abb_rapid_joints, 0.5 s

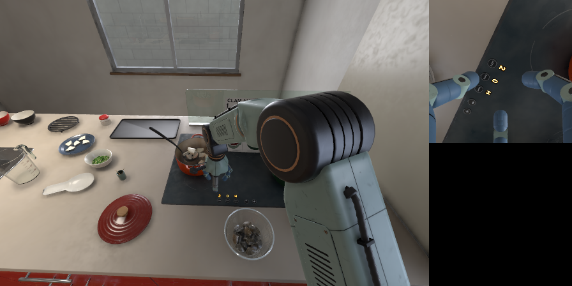R joints -24 34 93 -3 49 29, 489 218 124, 0 -1 -100, 100 -5 0, 57, tips 0 -36 146, 32 18 146, -31 18 146. Torso joints 311. Base. Camera 53 212 719, 75 2 -66, 3 -100 0
MoveAbsJ [-24.0,34.0,92.9,-3.1,48.8,28.6], vmax, fine, tool0;
g_MoveTo 56.6;
Set_thumb [0.0,-36.3,146.3];
Set_index [31.5,18.4,146.4];
Set_middle [-31.2,18.1,146.1];
Set_torso [311.1];
Set_base [0.0,0.0,0.0];

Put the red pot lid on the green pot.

MoveAbsJ [-36.5,39.8,85.0,-3.9,51.5,44.5], vmax, fine, tool0;
g_MoveTo 56.7;
Set_thumb [0.0,-36.3,146.1];
Set_index [31.6,18.5,146.4];
Set_middle [-31.2,18.2,146.1];
Set_base [-0.1,0.0,0.0];
